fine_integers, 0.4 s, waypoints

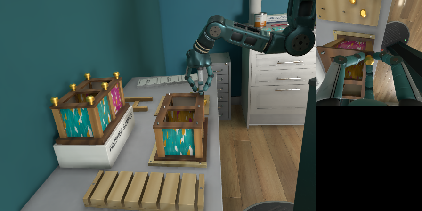R 280 262 156, 0 0 -100, -83 -56 1, 24, tips 0 -21 152, 17 10 152, -17 10 152. Base. Camera -560 735 525, 86 -30 -40, -37 -92 -11
28032,26226,15557,27681,-14738,-28,2380,0,-2076,15222,1719,992,15233,-1731,999,15249,0,0,0

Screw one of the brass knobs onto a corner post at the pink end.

28028,26321,15605,18946,-25081,-7,514,0,-1766,15086,1261,802,15057,-1308,729,15092,22,0,4
